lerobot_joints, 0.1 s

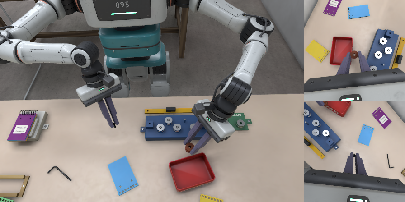R joints 89 29 -86 107 -106 82 -138, 493 -51 122, 32 13 -94, 58 -81 8, 9. L joints 76 48 -75 82 -86 72 -32, 578 217 80, 18 -38 -91, -89 -45 1, 28. Torso joints 382. Base. Camera 851 111 730, -59 -3 -81, 2 100 -5
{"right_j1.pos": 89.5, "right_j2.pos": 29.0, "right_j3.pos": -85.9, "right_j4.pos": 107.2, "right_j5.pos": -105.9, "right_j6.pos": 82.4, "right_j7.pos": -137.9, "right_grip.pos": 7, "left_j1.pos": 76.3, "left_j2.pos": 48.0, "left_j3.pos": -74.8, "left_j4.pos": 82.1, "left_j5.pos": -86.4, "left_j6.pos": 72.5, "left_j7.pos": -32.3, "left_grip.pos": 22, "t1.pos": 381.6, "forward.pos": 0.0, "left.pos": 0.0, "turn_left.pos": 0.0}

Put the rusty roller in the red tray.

{"right_j1.pos": 89.4, "right_j2.pos": 29.1, "right_j3.pos": -85.9, "right_j4.pos": 107.2, "right_j5.pos": -105.8, "right_j6.pos": 82.4, "right_j7.pos": -137.9, "right_grip.pos": 0, "left_j1.pos": 77.0, "left_j2.pos": 43.8, "left_j3.pos": -75.3, "left_j4.pos": 75.7, "left_j5.pos": -89.4, "left_j6.pos": 70.5, "left_j7.pos": -26.4, "left_grip.pos": 0, "t1.pos": 381.6, "forward.pos": -0.1, "left.pos": -0.1, "turn_left.pos": 0.0}
